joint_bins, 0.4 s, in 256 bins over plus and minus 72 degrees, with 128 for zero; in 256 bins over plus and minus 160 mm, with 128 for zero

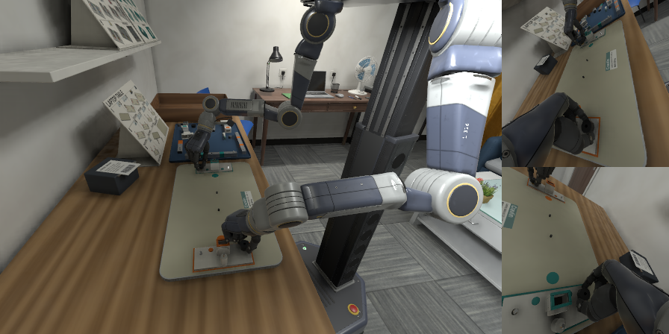R joints 39 13 -9 75 37 -76 -73, 457 -312 833, -1 1 -100, 79 61 0, 9, tips 15 29 124, 15 64 125, 7 44 64, -10 41 57, -21 40 52. L joints 49 24 -69 75 55 -66 -65, 452 111 833, 0 1 -100, -31 95 1, 9, tips 15 -30 124, 15 -64 125, 7 -44 64, -9 -41 57, -21 -41 52. Torso joints 709. Base. Camera 630 470 1298, -39 -77 -51, -91 42 5

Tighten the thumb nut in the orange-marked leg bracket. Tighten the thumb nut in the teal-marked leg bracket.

116 107 126 150 84 164 218 0 128 130 127 128 125 127 128 128 128 127 129 127 128 129 127 96 155 131 93 160 102 67 0 128 133 130 128 123 129 128 128 128 127 127 128 128 127 127 128 128 128 128
